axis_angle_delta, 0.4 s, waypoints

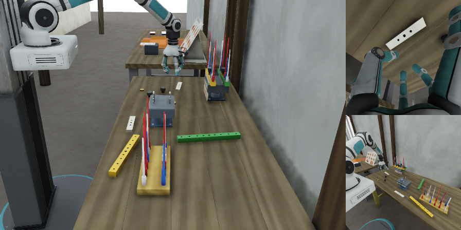R 649 345 86, 0 0 -100, -97 26 0, 45, tips 0 -31 147, 112 -36 129, 18 25 146, -18 25 146, -112 -36 129. Base. Camera 361 -1269 561, 16 89 -42, 98 -17 2

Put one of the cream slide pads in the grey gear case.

position: 2.5 -4.0 -4.9; rotation: -0.04 0.09 -1.00 2.2; gripper: 4.6; thumb: 0.0 0.0 0.0; index: 0.0 0.0 0.0; middle: 0.0 0.0 0.0; ring: 0.0 0.0 0.0; little: 0.0 0.0 0.0
